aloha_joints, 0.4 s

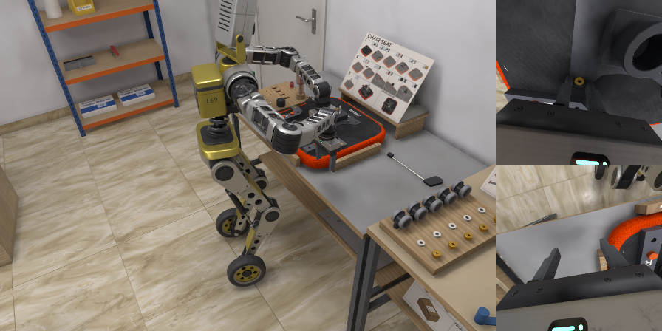R joints 105 82 -121 127 -98 76 30, 321 -332 122, 1 0 -100, -26 97 0, 75. L joints 78 2 -96 82 79 -76 2, 406 -94 86, 2 -12 -99, 98 18 0, 26. Torso joints 393. Base. Camera -192 -1509 1127, 13 77 -62, 97 -22 -7
[1.366, 0.029, -1.669, 1.435, 1.373, -1.319, 0.039, 0.23, 1.840, 1.434, -2.111, 2.213, -1.713, 1.329, 0.525, 0.68, 0.393, 0.000, 0.000, 0.000]

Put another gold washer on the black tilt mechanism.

[1.414, 0.053, -1.662, 1.489, 1.412, -1.336, 0.061, 0.23, 1.859, 1.397, -2.087, 2.235, -1.681, 1.358, 0.576, 0.53, 0.392, 0.000, 0.000, 0.000]
